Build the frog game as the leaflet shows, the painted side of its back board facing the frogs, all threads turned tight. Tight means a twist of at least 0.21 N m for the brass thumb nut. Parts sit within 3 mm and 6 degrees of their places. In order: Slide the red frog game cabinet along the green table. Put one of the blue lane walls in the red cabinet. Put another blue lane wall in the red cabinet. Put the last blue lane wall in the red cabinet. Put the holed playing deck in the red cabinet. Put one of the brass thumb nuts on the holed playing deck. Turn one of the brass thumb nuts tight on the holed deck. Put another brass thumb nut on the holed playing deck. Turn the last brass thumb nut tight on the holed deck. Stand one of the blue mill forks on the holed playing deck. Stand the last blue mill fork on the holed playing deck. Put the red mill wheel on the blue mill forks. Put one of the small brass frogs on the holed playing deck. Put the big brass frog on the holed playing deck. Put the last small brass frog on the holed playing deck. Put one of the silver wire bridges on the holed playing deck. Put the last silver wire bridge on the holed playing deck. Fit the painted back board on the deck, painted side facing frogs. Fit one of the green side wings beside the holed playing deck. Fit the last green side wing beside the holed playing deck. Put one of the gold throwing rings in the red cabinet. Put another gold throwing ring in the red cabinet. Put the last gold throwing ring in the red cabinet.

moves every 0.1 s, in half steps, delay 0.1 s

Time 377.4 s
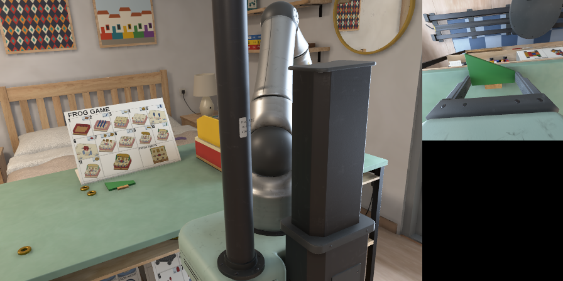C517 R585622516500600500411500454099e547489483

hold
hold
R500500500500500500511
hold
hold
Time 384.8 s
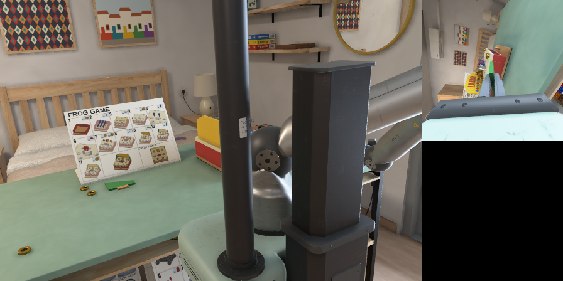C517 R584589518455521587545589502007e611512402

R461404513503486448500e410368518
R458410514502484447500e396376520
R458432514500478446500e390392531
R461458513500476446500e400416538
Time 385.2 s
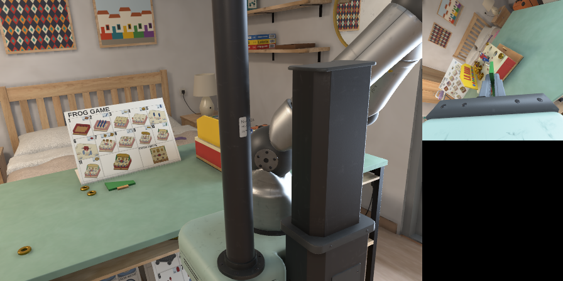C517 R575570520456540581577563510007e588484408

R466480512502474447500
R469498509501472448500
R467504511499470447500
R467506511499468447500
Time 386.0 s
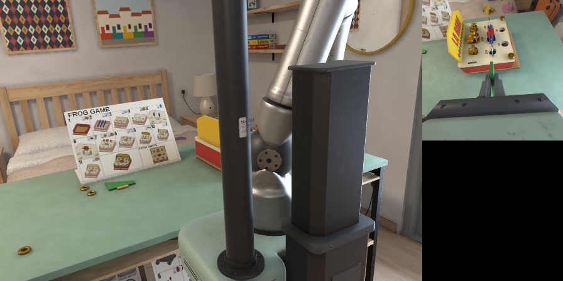C517 R560569525466573559584495554007e559468424

R470506508492458457500
R469504509491456459500
R469502509491456461500
R470502508492454464500
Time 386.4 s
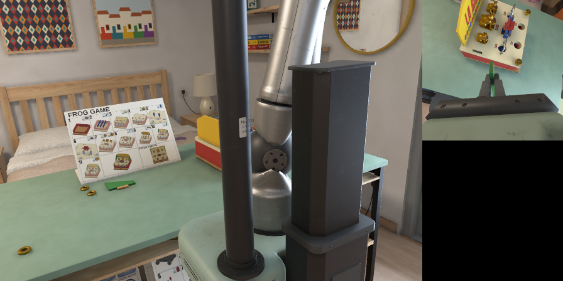C517 R553570527474586544557477579007e550466430

R468502506490452466500
R468504506488450469500
R468504506486448472500
R470502508486448472500
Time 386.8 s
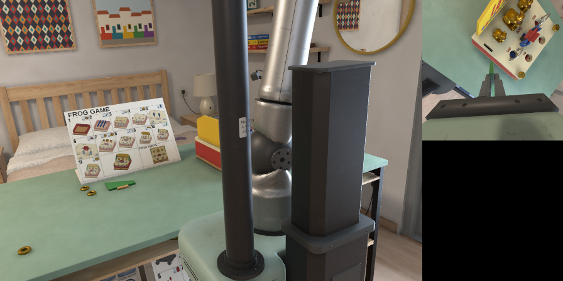C517 R546571529482595527516476596007e550467436

R463498510484448474500
R453492513484448474500
R437484521484448478500
R418474527481450481500
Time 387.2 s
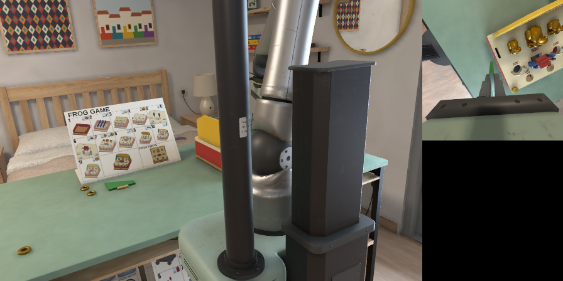C517 R535569532494599510473489596007e552470446

R424496526483460485500
R443532518489472492500
R469554509494484498500
R489560505
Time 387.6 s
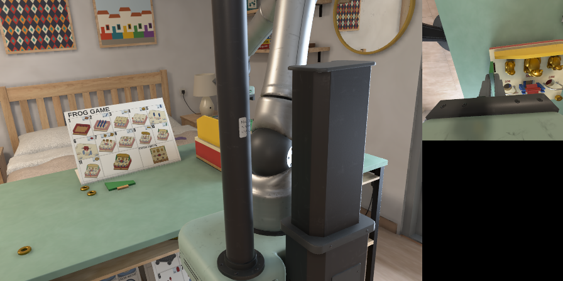C517 R522574536500600499451501587007e553476461

R497550500
R500534500e511512515
R500518500
R503508500
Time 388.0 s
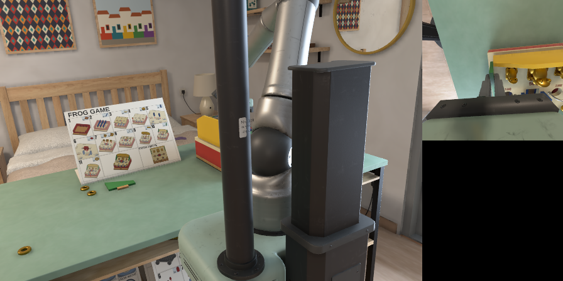C517 R522582536500600500451500587007e555479465

R501504498
hold
hold
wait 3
R499504502
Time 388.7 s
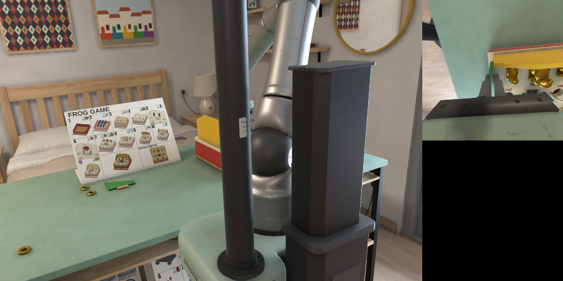C517 R522582536500600500451500587007e555479465

R499510502
R500512500
R500512500
R500512500
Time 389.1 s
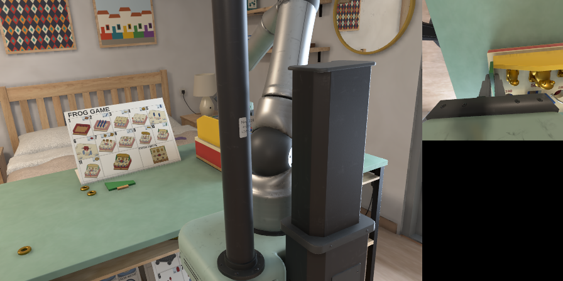C517 R522585536500600500451500587007e556480466

R500512500
R500512500501498498500
R502516501
R502510501500500500500
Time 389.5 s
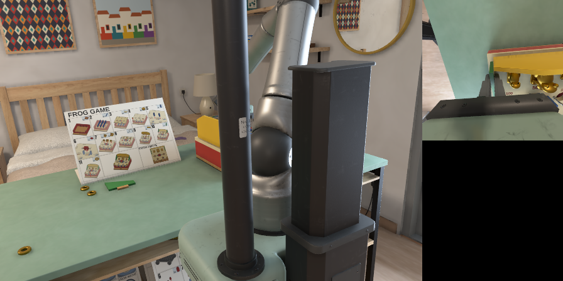C517 R522587536500600500450500587007e556480468

R502510501
R502508501
R500500500500500500500
R502500501
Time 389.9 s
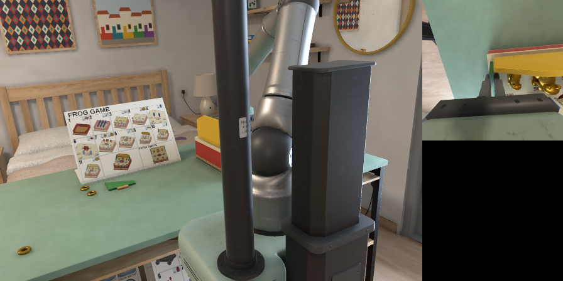C517 R522588536499600499450500587007e556481468

hold
R502500501501500498500
hold
hold
R502500501501500498523
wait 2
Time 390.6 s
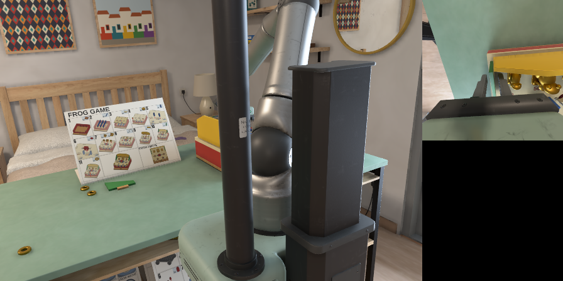C517 R522588537500600500450500587030e556481468

hold
hold
R500484500
R500462500
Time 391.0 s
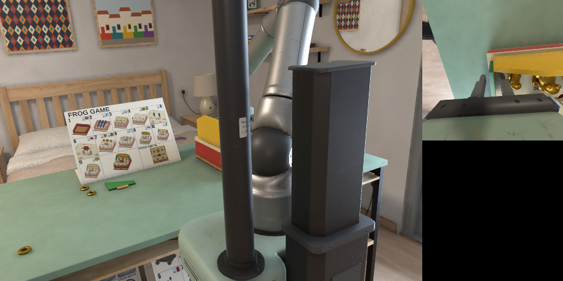C517 R522587537500600500450500587030e556480468

R500436500500502500500
R500416500500506500540
R477414498500516500540
R442428495500526500540
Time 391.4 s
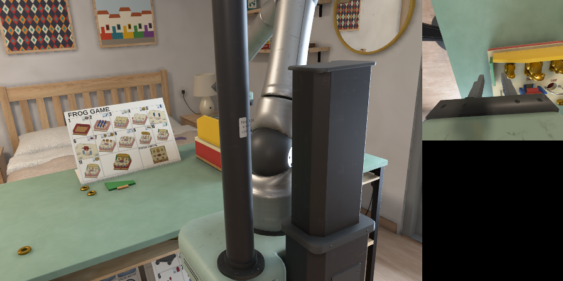C517 R520570536500600500456500590069e552475460

R408456494500534500540
R387484492500536500532
R378500490498536499500
R377502492500536500500e456514537
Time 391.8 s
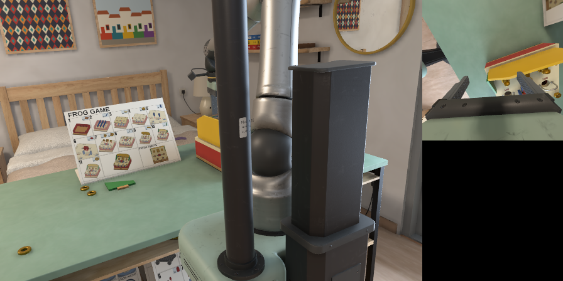C517 R497565535501600500481500598110e541474463

R378500490500536500500e454516539
R377500489499536502500
R374500490502538501500
R375502491502538501500
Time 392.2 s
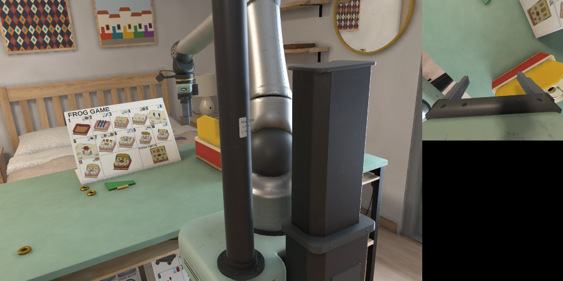C517 R469565533501600500510500599110e529478471

R377502492500536500500
R377500492500536500500
R377500489502536501500
R377500489502536501500
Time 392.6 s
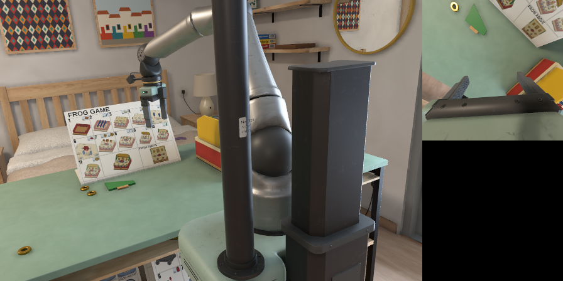C517 R441565531501600500537500593110e511485478

R375504491500536500500e413550523
R377510489500538500500e409558520
R394538492502540501500
R418574494502540501500
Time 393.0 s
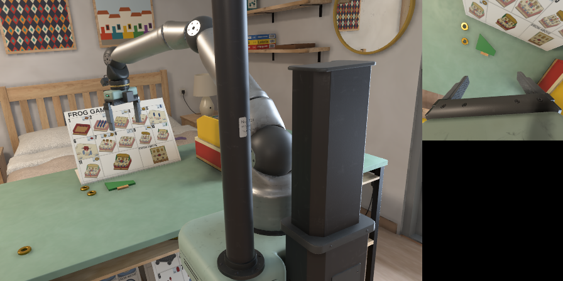C517 R415568529501600500563500578110e491497482

R452602497500536503500
R483616500500530503500
R499616502502526501500
R502612501500522500500
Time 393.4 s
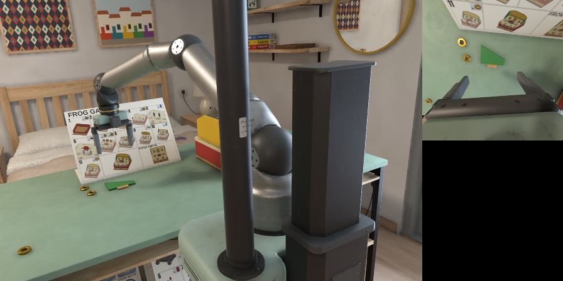C517 R409593529500600500580500560110e483507485

R501596498500518500500
R502576501502516501500e491530516
R502554501502512501500
R502534501500508500500
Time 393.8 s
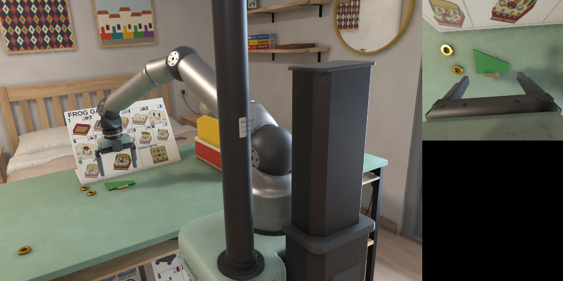C517 R409610529500600500587500550110e480514488

R501518498
R500508500
hold
R500500500
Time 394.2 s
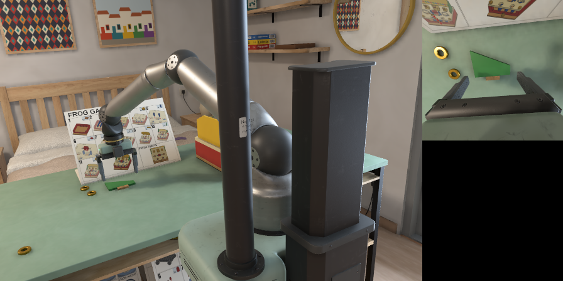C517 R409613529501600500588499548110e480515489

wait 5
R498500499
hold
hold
hold
R499514502
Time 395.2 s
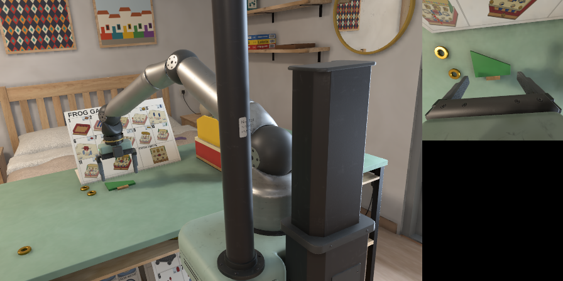C517 R409613528501600500588499548110e480515489

R497530500
R497538500
R500536500
R500528500
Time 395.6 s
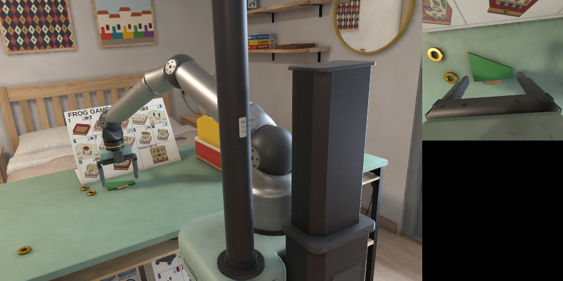C517 R408620529501600500588499548110e478519490

R500520500
R500510500
hold
R500500500
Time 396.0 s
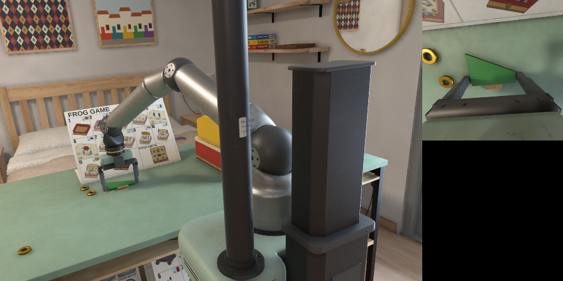C517 R408623528501600500588499548110e477520490

R500500500499500502477
hold
hold
hold
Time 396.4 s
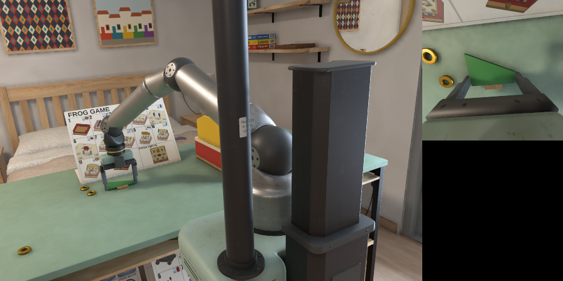C517 R408623528500600499588500548099e478520491

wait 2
R500478497500498500500
R501460486500494500500
R501468448502476501500
R500486408500456500500
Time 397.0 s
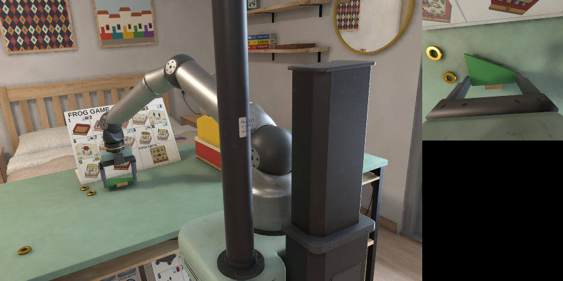C517 R409618526500600500585500552099e479514488

R500494391501446498500
R500498396501442498500e505468479
R499500413498440499500
R502500432497440500500
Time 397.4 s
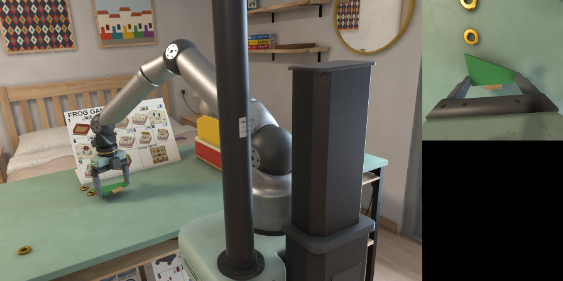C517 R408617503500600501556499583099e481507483

R501500444498440499500
R501500448500440500500
R499502450500440500500
R501500454500442500500
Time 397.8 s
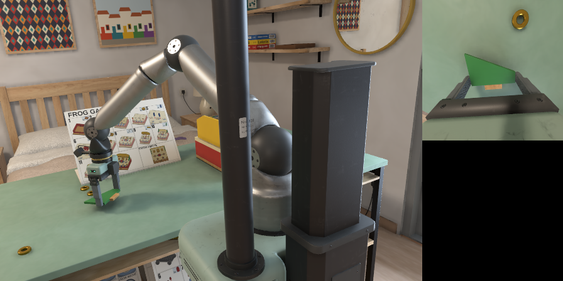C517 R408617491500600500512500599099e481505482

R499500454498444499500
R500500456498446499500
R500500463500454500500
R500500470500462500500e504502505
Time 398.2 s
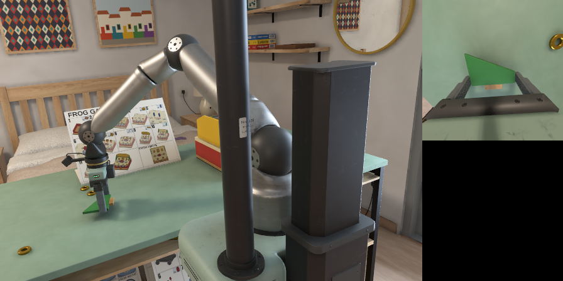C517 R408617481500600500470500595099e481505482

R500500480500474500500
R501500488500484500500
hold
R500500497500498500500
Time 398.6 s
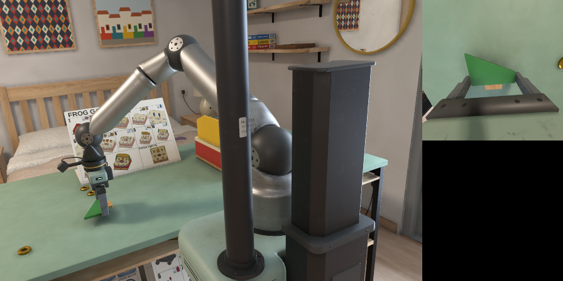C517 R408617476500600500453500588099e481505483

hold
R500500500
B500499500
B500492500
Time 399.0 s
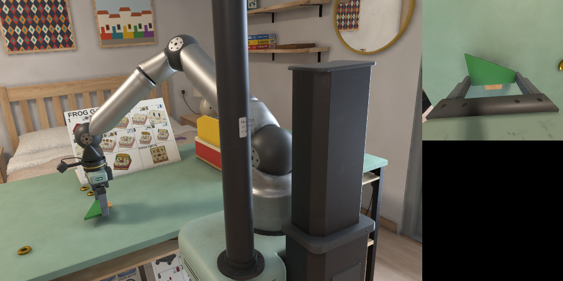C517 R408617476500600500453500588099e481505483

B500480500
B501466500
B501454500
B501446500
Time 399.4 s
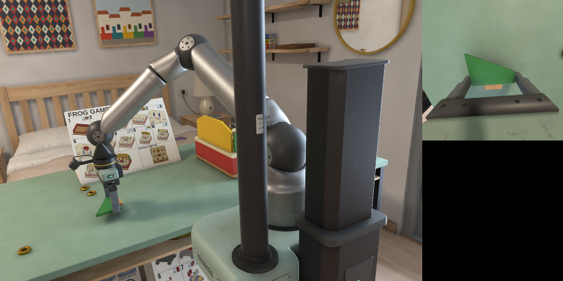C517 R420617483500600500453500588099e494505489

B501441500
B501441500
B502445500
B501453500
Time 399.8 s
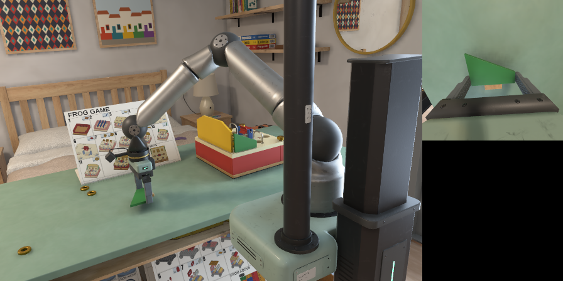C517 R443617495500600500453500588099e516505501

B500463500
B500476500
B500490500
hold
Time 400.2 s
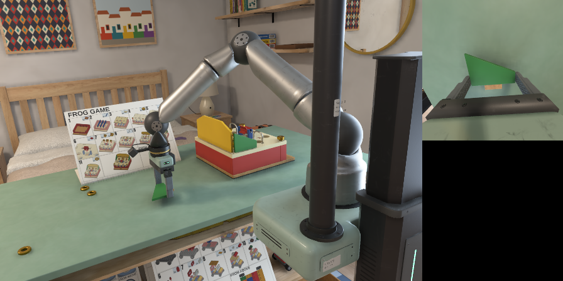C517 R454617500500600500453500588099e527505506

hold
hold
hold
hold
R499500492500490500500
